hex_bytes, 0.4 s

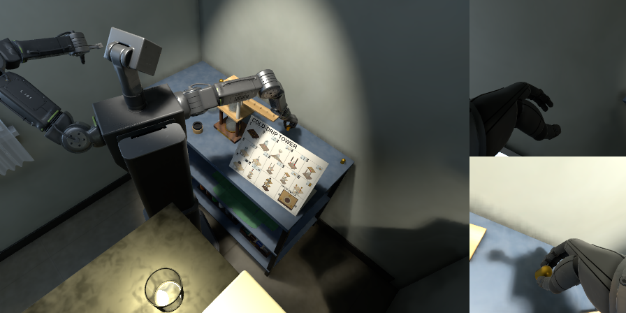R 355 1117 1125, 0 100 0, 95 0 30, 15, tips 13 25 104, 20 52 105, 5 53 105, -8 33 51, -18 33 46. L -628 690 1071, -20 95 25, 57 32 -75, 33, tips 12 -17 105, 20 -62 106, 6 -62 105, -9 -34 55, -18 -33 50. Base. Camera 1952, 3 78 63, 100 -4 0

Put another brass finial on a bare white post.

8D068F3E880A8016B4FE77FC8297F27F97E27EF8027E47FC8038097D77F78037E57FC8037FE800800800998800800800800800800800800800800800800800800800800800800
